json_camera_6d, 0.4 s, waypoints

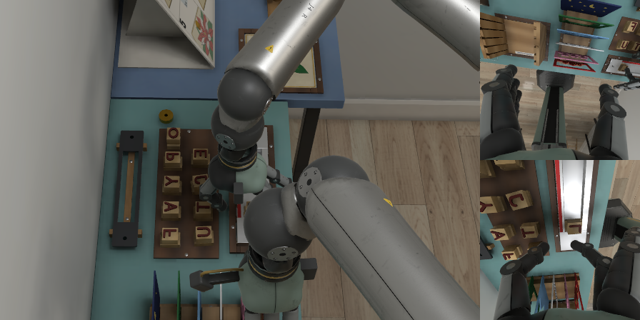R -4 74 1321, 0 54 84, 100 -2 2, 34, tips 0 -27 145, 23 100 132, 0 25 147, -23 99 132. L 31 196 1026, -5 55 83, -9 -83 54, 126, tips 0 76 145, 23 -74 147, 0 -74 147, -23 -74 147. Base. Camera 1214, 5 -55 -84
{"right": {"position": [-0.004, 0.074, 1.321], "rotation": [-0.029, -0.842, 0.539, 1.000, -0.023, 0.019], "gripper": 0.034, "thumb": [0.000, -0.027, 0.145], "index": [0.023, 0.100, 0.132], "middle": [0.000, 0.025, 0.147], "ring": [-0.023, 0.099, 0.132]}, "left": {"position": [0.031, 0.196, 1.026], "rotation": [-0.995, 0.050, -0.089, -0.090, -0.834, 0.544], "gripper": 0.126, "thumb": [0.000, 0.076, 0.145], "index": [0.023, -0.074, 0.147], "middle": [0.000, -0.074, 0.147], "ring": [-0.023, -0.074, 0.147]}, "base": [0.000, 0.000, 0.000]}

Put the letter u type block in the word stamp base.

{"right": {"position": [-0.060, 0.104, 1.308], "rotation": [-0.056, -0.838, 0.542, 0.998, -0.044, 0.035], "gripper": 0.034, "thumb": [0.000, -0.027, 0.145], "index": [0.023, 0.102, 0.129], "middle": [0.000, 0.026, 0.147], "ring": [-0.023, 0.102, 0.129]}, "left": {"position": [0.029, 0.197, 1.026], "rotation": [-0.995, 0.052, -0.087, -0.091, -0.835, 0.543], "gripper": 0.126, "thumb": [0.000, 0.076, 0.145], "index": [0.023, -0.074, 0.147], "middle": [0.000, -0.074, 0.147], "ring": [-0.023, -0.074, 0.147]}, "base": [0.000, 0.000, 0.000]}
